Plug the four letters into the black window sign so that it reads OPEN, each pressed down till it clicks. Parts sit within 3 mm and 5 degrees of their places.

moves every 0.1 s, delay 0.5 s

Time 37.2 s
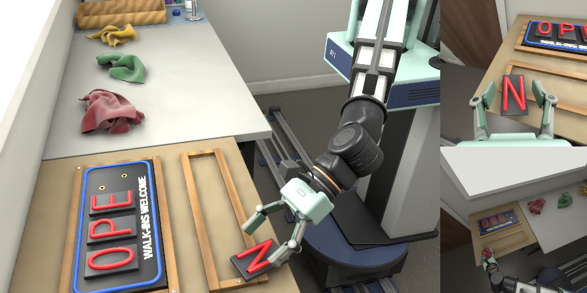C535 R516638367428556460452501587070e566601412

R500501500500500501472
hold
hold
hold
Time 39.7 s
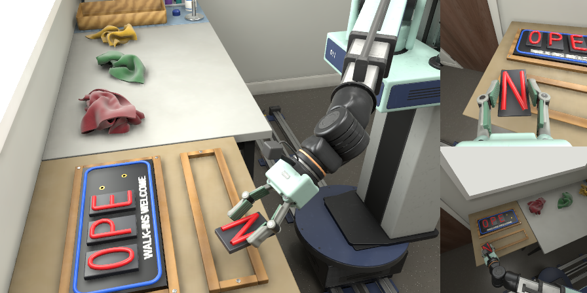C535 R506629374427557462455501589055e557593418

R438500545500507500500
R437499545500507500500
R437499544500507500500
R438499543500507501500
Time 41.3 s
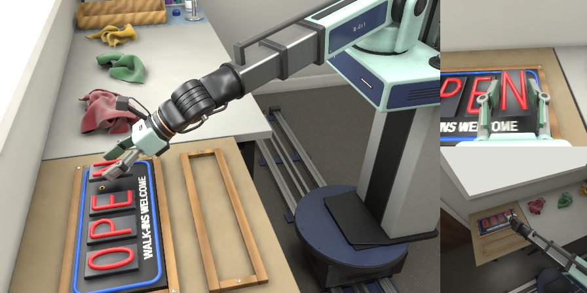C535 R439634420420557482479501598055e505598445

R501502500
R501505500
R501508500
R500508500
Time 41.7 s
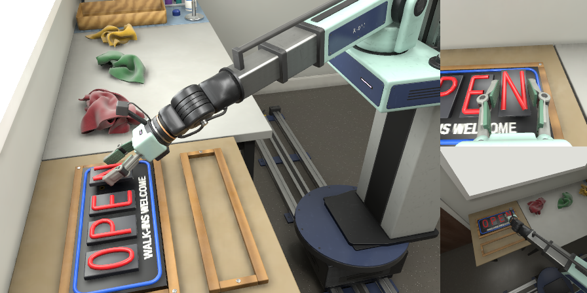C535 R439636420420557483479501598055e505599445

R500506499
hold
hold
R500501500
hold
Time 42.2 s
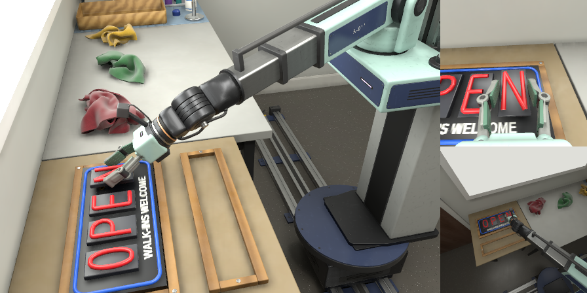C535 R439638420420557483479501598055e505601445

hold
R500504500
R500508500
R500512500
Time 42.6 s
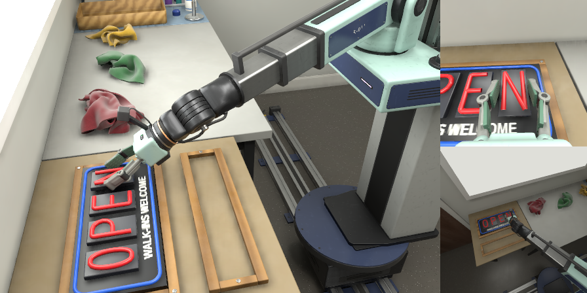C535 R439639420420557483479501598055e505602445

R500514500
R500515500
hold
R499509500
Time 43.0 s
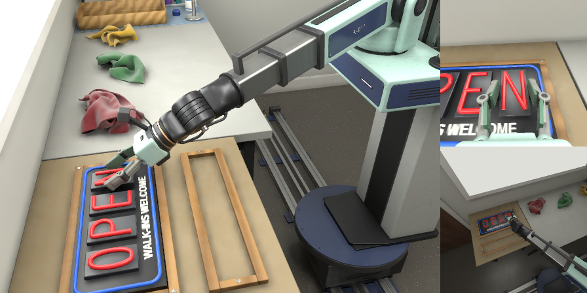C535 R439640420419557482479501598055e505603445

R499504500
R499501500
R500499500
R500498500
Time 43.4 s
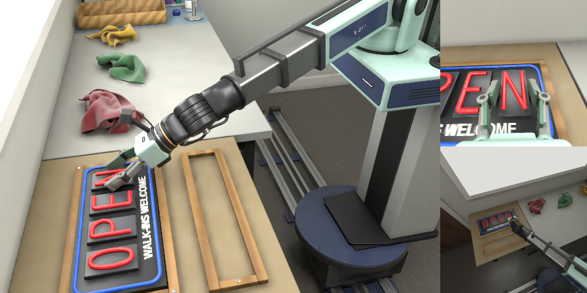C535 R439640420418555482479501598055e505604445

hold
hold
R500500500
hold
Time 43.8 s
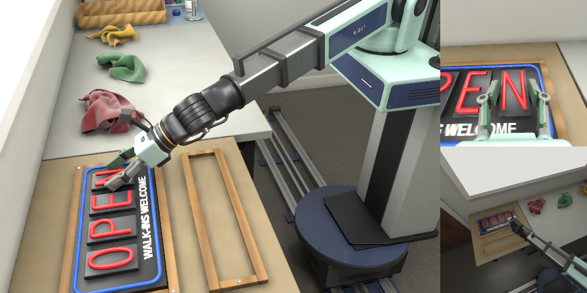C535 R439640420419556482479501598055e505603445

hold
hold
R500500500500500500510
R500500500500500500509
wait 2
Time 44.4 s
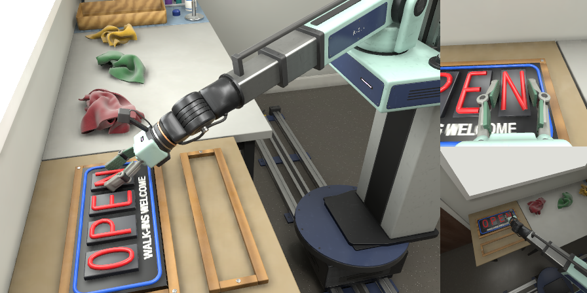C535 R439640420420557482479501598055e505603445

hold
R500495500
R500489500
R502481501
R504473502500500500507
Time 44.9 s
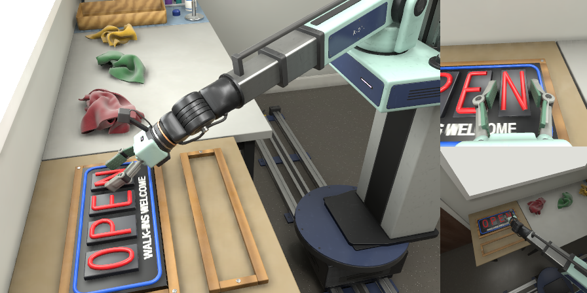C535 R439640420420557482479500598064e505603445

R512466507
R520461512500500500516
R528459517
R532461520
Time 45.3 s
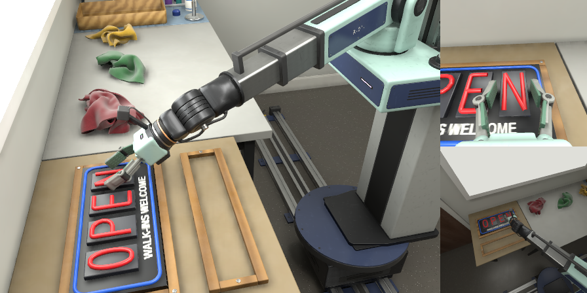C535 R439637420420557482479501598064e505600445

R528468518
R522477514
R513486508
R507493504
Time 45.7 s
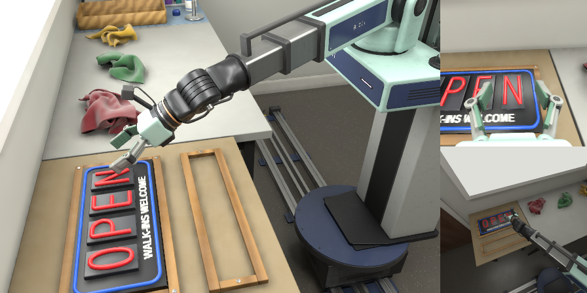C535 R445625424420557482479501598080e511589449

R503497502
R501499501
hold
hold
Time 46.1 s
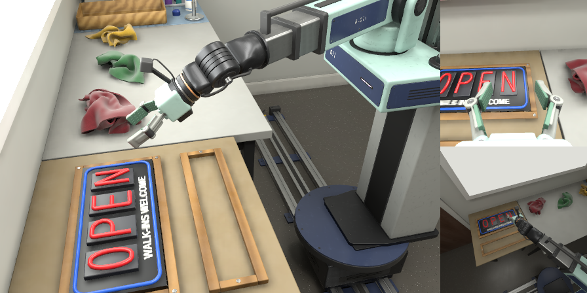C535 R453615429420557482479501598080e519582454

hold
hold
hold
hold
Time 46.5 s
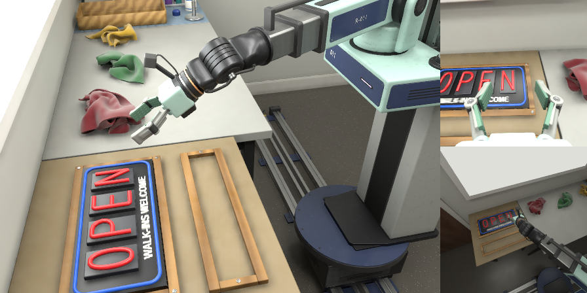C535 R454615430420557482479501598080e520581455

hold
hold
hold
hold
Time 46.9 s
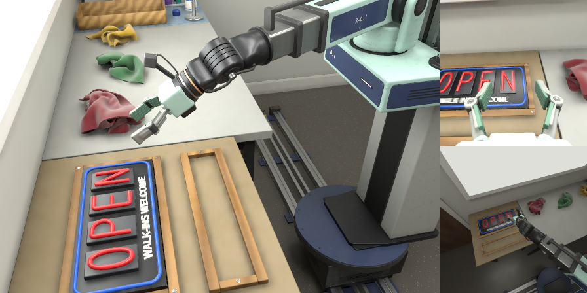C535 R454615430420557482479501598080e520581455

hold
hold
hold
hold
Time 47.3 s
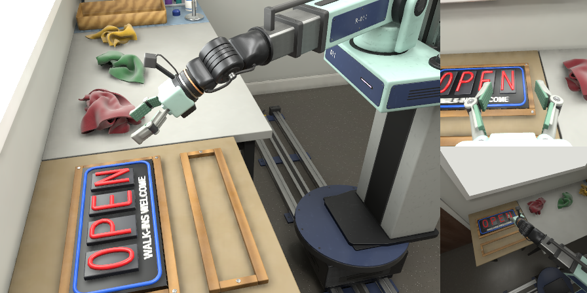C535 R454615430420557482479501598080e520581455

done
